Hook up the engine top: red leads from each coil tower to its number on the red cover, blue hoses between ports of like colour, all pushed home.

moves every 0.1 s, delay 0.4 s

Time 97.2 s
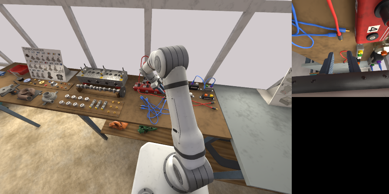C550 R536651385568571481526500596030e519548329 E510550

R500500500500500500500
R500500500500500500488
hold
hold
hold
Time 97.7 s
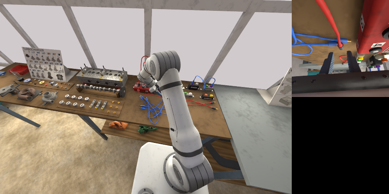C550 R536654385569570482525500597030e518550331 E510550

R504503499500499501500
R512510498501497504500
R516515497502496506500
R515515496502496505500
R512513497501498503500
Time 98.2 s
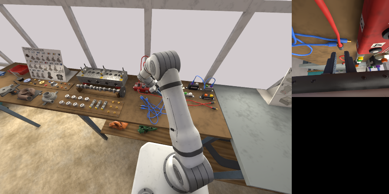C550 R536654385569570482525500597018e518550331 E510550

R508512498500499502500
R505509500
R502504500
R501501500500500500482
hold
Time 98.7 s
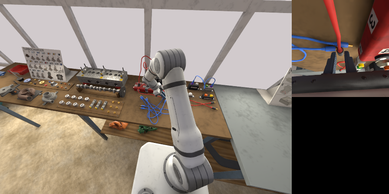C550 R543662384564576487520500598018e523549331 E510550

hold
hold
R499492499500502500500
R499479499501506501500
R498470500502514503500
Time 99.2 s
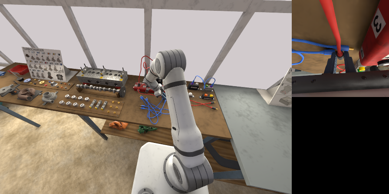C549 R544663384564576487519500598015e523549331 E510550

R496467501502523505500
R494468502503529508500
R493468504505531509500
R493466506507530510500
R491466509510529511500
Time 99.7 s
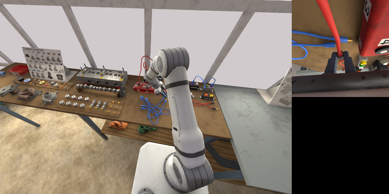C549 R543652384557579477539499592015e526546329 E510550

R491472516513528511500
R492481525516526511500
R494490534518524510500
R498497541521523510500
R500501544524521509500
